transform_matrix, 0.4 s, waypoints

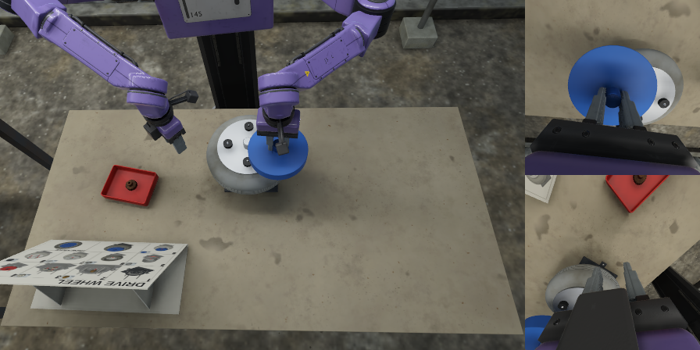R 495 -146 205, 0 1 -100, -78 -62 -1, 40. L 553 127 236, 0 0 -100, -21 -98 0, 26. Base. Camera 967 68 957, -42 1 -91, 10 99 -3
right matrix: 0.622 -0.783 0.003 0.495 -0.783 -0.622 0.006 -0.146 -0.003 -0.006 -1.000 0.205; gripper: 0.040
left matrix: 0.977 -0.214 0.003 0.553 -0.214 -0.977 0.003 0.127 0.002 -0.003 -1.000 0.236; gripper: 0.026
base: 0.000 0.000 0.000

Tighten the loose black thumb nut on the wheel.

right matrix: 0.622 -0.783 -0.001 0.496 -0.783 -0.622 0.000 -0.236 -0.001 0.001 -1.000 0.207
left matrix: 0.977 -0.215 -0.004 0.501 -0.215 -0.977 0.000 0.055 -0.004 0.001 -1.000 0.236; gripper: 0.017
